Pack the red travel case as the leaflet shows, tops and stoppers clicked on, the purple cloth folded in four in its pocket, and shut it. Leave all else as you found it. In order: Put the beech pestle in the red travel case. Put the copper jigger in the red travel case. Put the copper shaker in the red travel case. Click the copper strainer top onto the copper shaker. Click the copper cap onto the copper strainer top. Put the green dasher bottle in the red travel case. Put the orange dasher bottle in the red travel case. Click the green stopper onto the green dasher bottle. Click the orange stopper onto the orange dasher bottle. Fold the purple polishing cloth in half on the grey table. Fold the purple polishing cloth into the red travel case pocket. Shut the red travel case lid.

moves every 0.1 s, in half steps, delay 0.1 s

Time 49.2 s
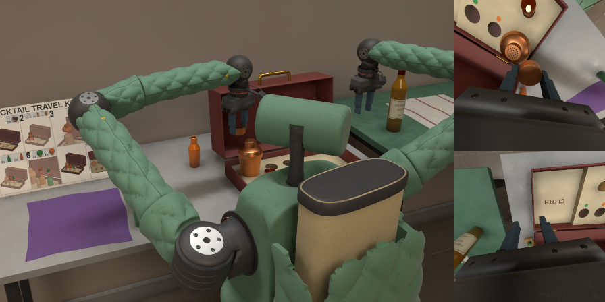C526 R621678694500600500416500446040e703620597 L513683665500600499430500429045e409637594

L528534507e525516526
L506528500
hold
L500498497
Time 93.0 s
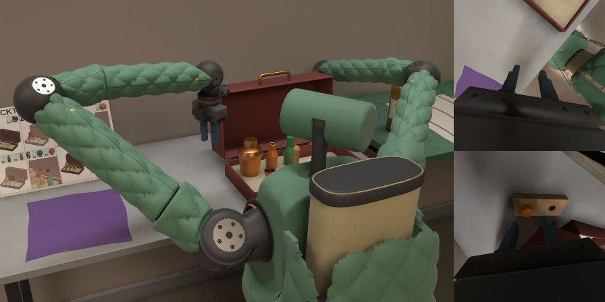C526 R589720764480591465587500450046e664640676 L488677628500600500568500427040e392610547

R499538499
R500528497
hold
hold
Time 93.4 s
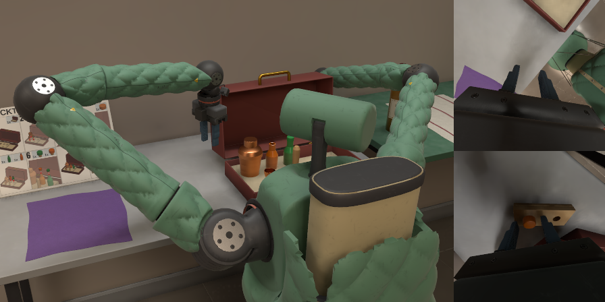C526 R589728764480592465587500451046e663643677 L488677628500600500568500427040e392610547

hold
R499496496500500500460
R499498499500500500460
R499498499500500500460
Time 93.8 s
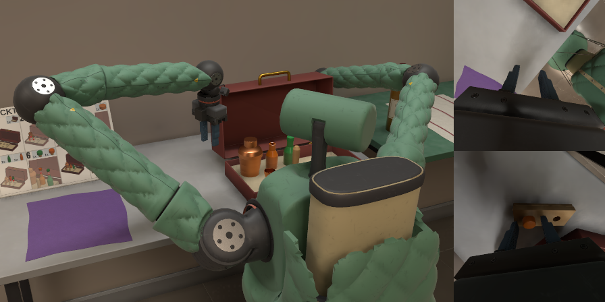C526 R589728764480592465587500451035e663643677 L488677628500600500568500427040e392610546

R500496497500500500475
hold
hold
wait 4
R500464497e481488503
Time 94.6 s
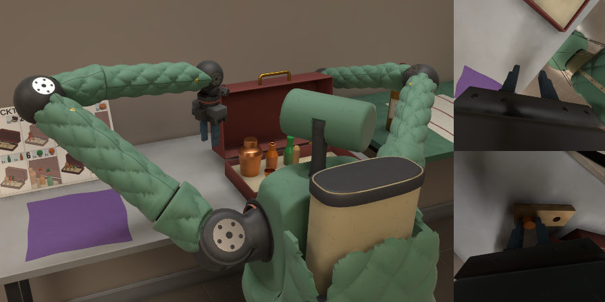C526 R589728764480591465587500451024e663643677 L488677628500600500568500427040e392610547

R506434495500504500500
R528428489500516500500
R552448477499528499500
R564458464500534500500
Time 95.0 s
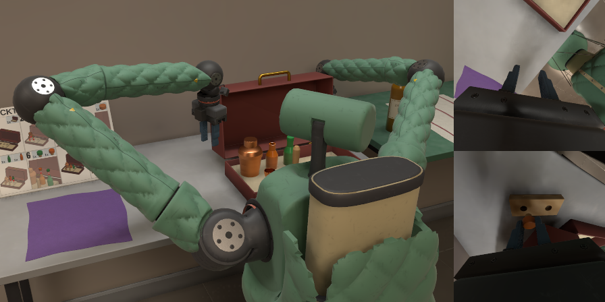C526 R593717762477592467583500444024e666638674 L488677628501600500568500427040e392610547

R561462448500534500500
R554466425499532501500
R544466405497530500500
R538468396499528499500 L497498497
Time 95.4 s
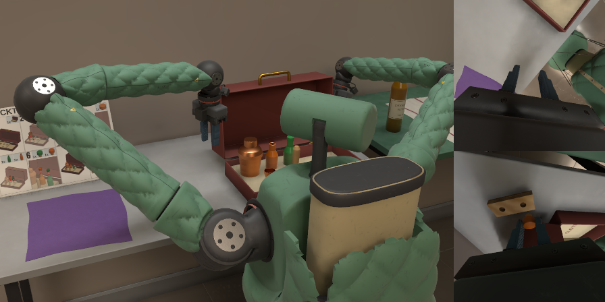C526 R605711750470591473567500426024e686636661 L488677628500600500568500427040e392610547

R537468397499528499500
R538470399500528500500e589530423
R537470400500530500500
R524468398499530501500
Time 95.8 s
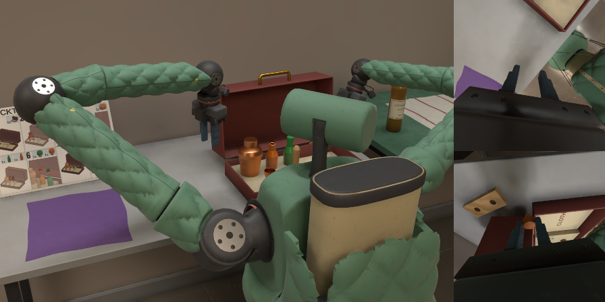C526 R612705730465592480551501414024e707641643 L488677628501600500568500427040e392610547

R507466397497532500500
R480464400499526499500
R453464408499518499500
R427466421499510499500
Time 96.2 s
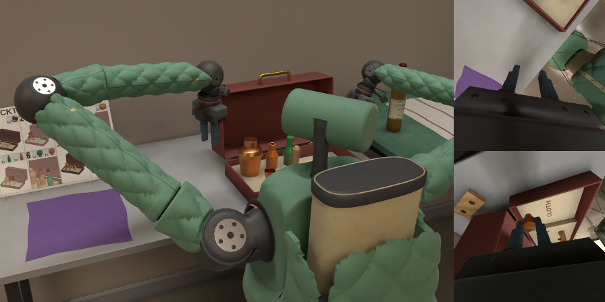C526 R612699710461591488532501405024e723655629 L488677628500600500568500427040e391610547

R409468434500508500500
R398470443500508500500
R400470448499508501500
R397470447499506501500
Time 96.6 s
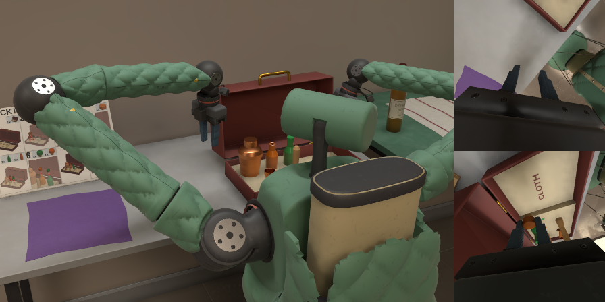C526 R593693697461592490526500403024e719645630 L488677628500600500568500427040e391610547

R397472450501506501500
R394478453501506501500
R392482457499508501500
R389488463499508501500
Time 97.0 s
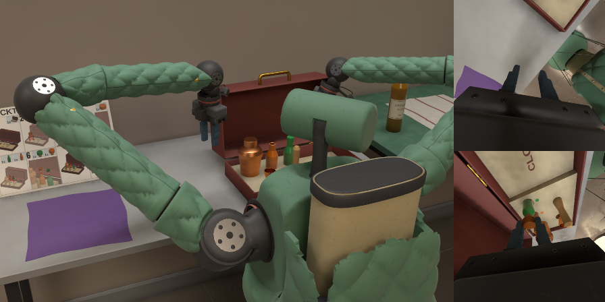C526 R572689687461592492521500402024e707627634 L488677628500600500568500427040e392610547

R388494468500508500500
R387502470501506501500
R391508474501506501500
R418522480
